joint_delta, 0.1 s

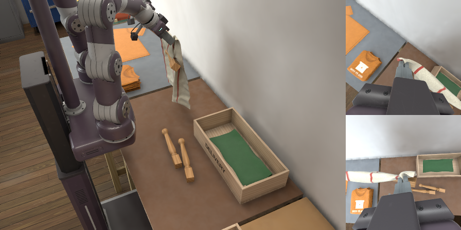R joints -50 5 -7 119 -36 42 65, 378 59 1277, 57 8 -82, 14 -99 0, 2. L joints 7 -7 -16 140 157 -32 -142, 379 274 1272, 50 27 -82, 48 -88 1, 2. Torso joints 809. Base. Camera -31 -1057 1923, 25 71 -66, 92 -38 -6

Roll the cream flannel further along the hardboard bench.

R480522502475494503514498 L535511503488501505490498 B500500500
